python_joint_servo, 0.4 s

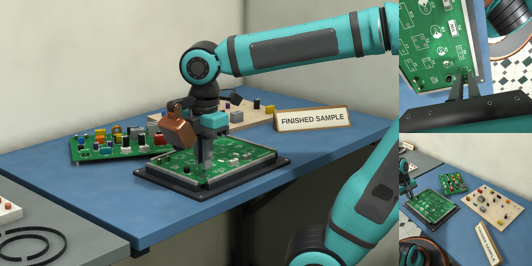R joints -27 -33 136 0 77 -58, 289 117 61, 0 0 -100, -100 9 0, 11. Base. Camera -585 1161 601, 61 -72 -33, -77 -64 -1
arm.servo_j([-0.471, -0.582, 2.375, 0.001, 1.347, -1.013])
arm.gripper.move(0.011)
base.move(0.000, 0.000, 0.000)

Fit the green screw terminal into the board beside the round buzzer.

arm.servo_j([-0.469, -0.577, 2.398, 0.002, 1.320, -1.015])
arm.gripper.move(0.009)
